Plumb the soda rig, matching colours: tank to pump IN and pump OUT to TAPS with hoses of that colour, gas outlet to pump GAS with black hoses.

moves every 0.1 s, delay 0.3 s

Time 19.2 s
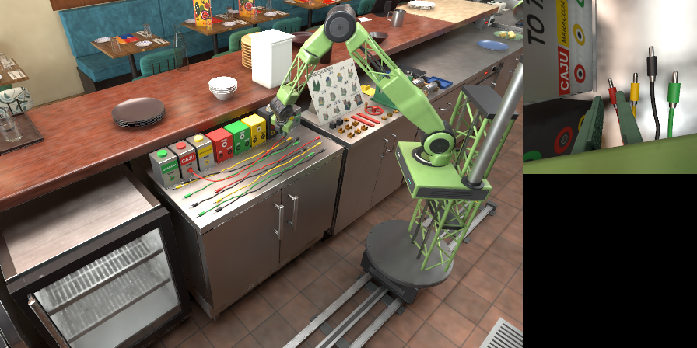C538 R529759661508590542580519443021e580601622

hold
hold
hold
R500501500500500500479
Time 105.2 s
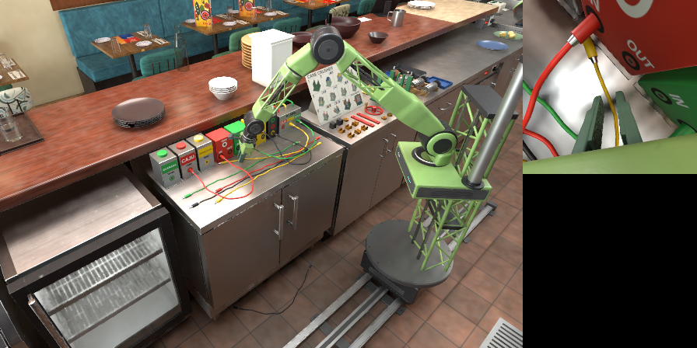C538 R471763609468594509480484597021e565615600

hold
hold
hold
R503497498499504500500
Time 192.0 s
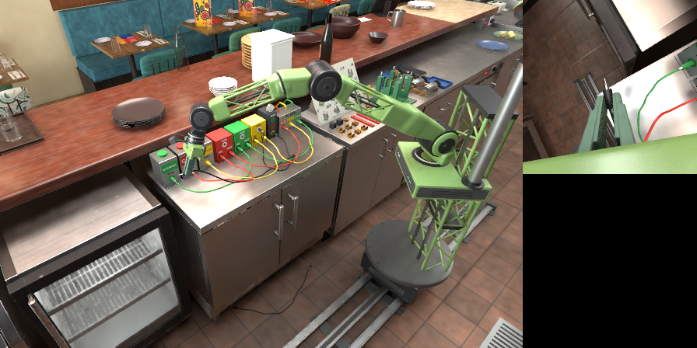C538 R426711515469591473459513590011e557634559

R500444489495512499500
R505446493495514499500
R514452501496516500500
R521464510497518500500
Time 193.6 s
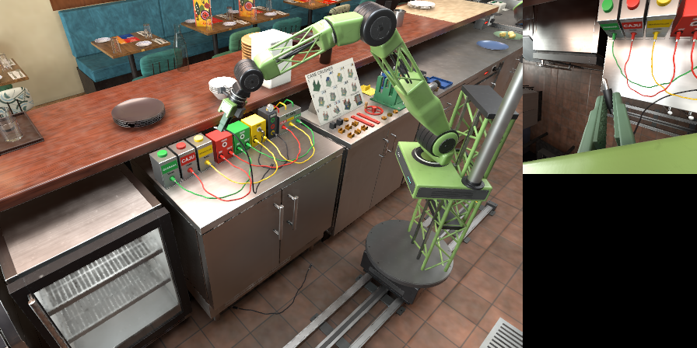C538 R462678538454589498545526585011e597585567

R503541541504508497500
R499543540504507496500
R496544539504506496500
R495543539504505496500
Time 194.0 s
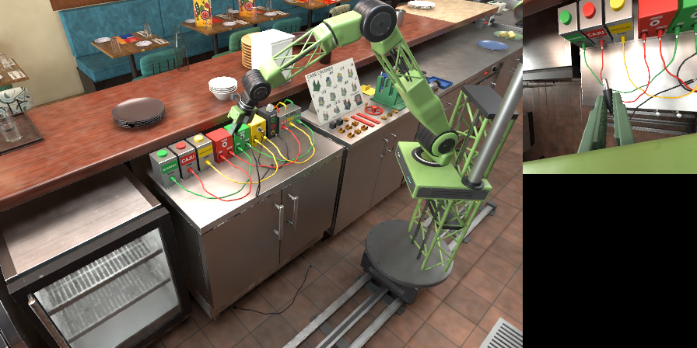C538 R469693556458590510560520577011e597585571

R495542539504505496500
R494542540504505497500
R494543539504505497500
R495543539504505496500
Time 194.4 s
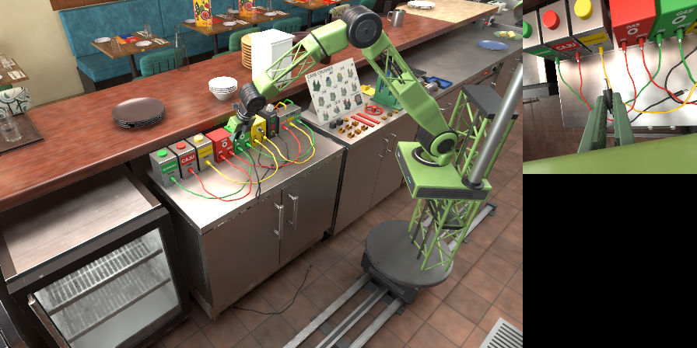C538 R468712573464592519568512572011e588592576

R493539536504504496500
R490533533503503497500
R489524527
R488516521501501500500
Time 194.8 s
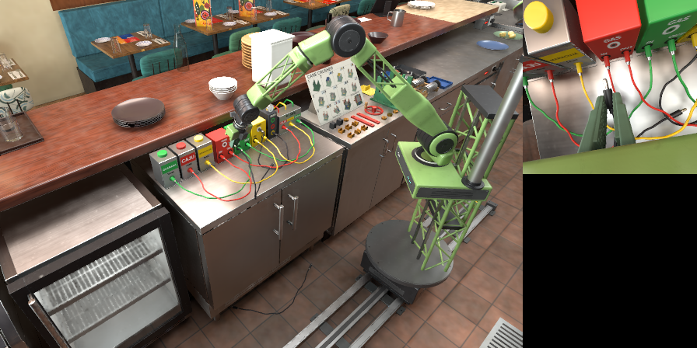C538 R466730590471592526574504567011e576602582

R491507513
hold
R499500501
hold
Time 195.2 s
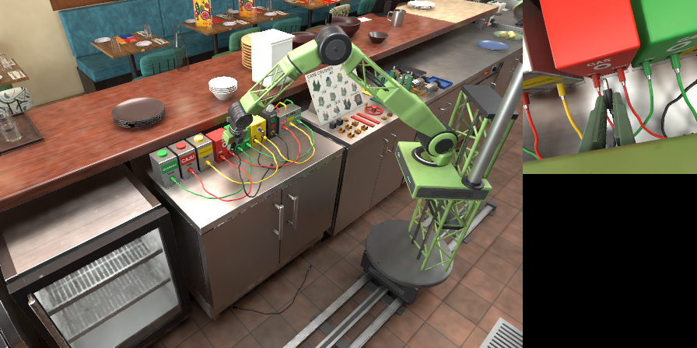C538 R461741602475592529576500565011e568611587

hold
hold
hold
hold
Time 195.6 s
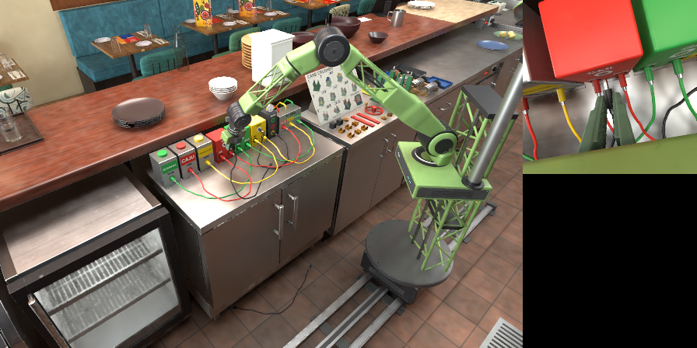C538 R460742603474592530576500565011e567612588

hold
hold
hold
hold
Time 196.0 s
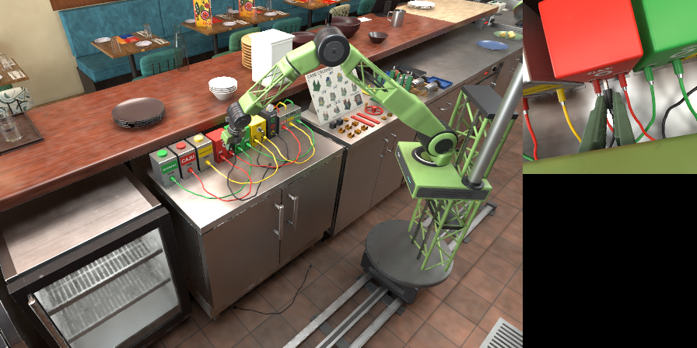C538 R460742603474592530576500565011e567612588

hold
hold
hold
hold
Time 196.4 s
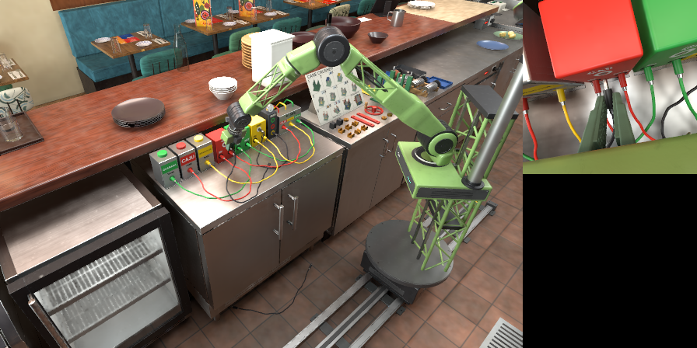C538 R460742603474592530576500565011e567612588

hold
hold
hold
hold
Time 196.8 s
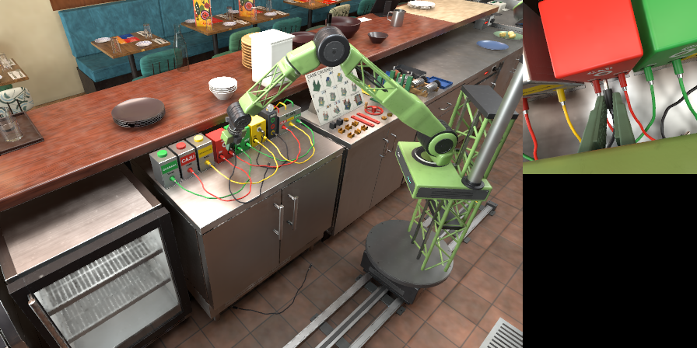C538 R460742603474592530576500565011e567612588

R499500501
R497500503
R495500506
R494500508
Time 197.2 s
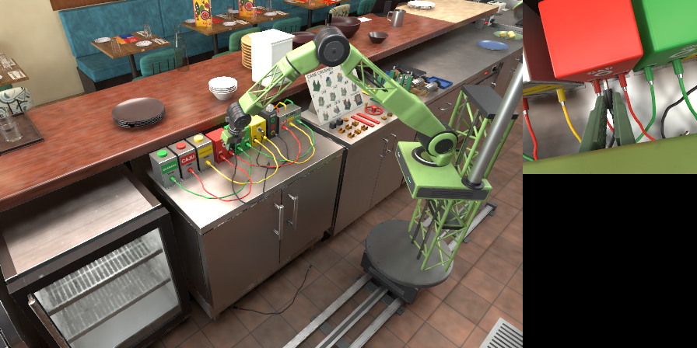C538 R460742603474592530576500565011e567612588

R493500510
R493500510
R492500512501500501500
R491500513502500502500
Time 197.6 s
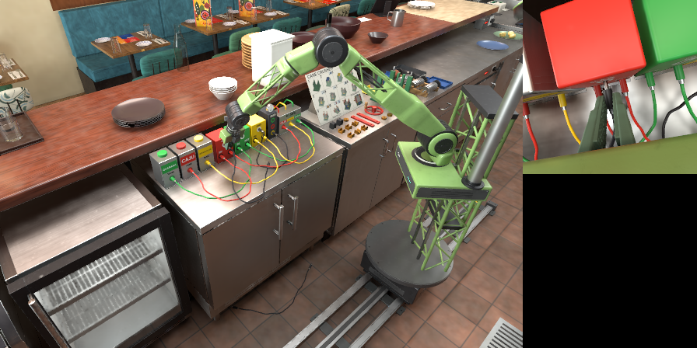C538 R458742605475592530576500565011e566613589

R491500513502501503500
R490500514
R491500514502500503500
R493500511
